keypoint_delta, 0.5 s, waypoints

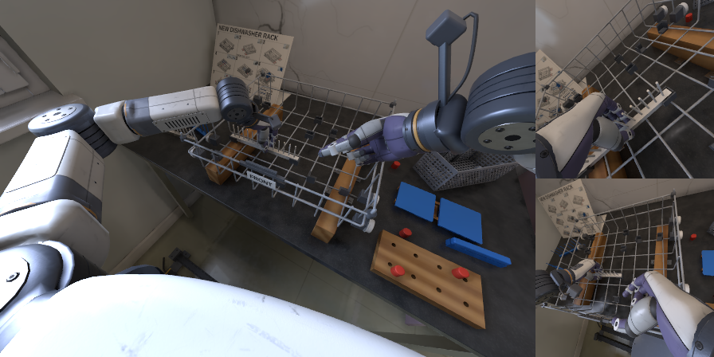R 121 251 270, -82 57 9, 43 50 75, 27, tips 16 18 125, 15 76 126, 7 43 74, -10 40 66, -21 39 60. L -1 415 457, 0 100 -4, -60 -4 -80, 8, tips 16 -34 124, 20 -59 126, 2 -56 125, -12 -54 121, -27 -54 109. Base. Camera 511, 0 79 62, 100 0 0

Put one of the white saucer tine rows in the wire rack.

R500500500498499497501503503t500500500i500501500m500500500r500500500l500500500 L499500501490500487509501513t499507500i501493500m500491500r500489500l500486500 B500500500
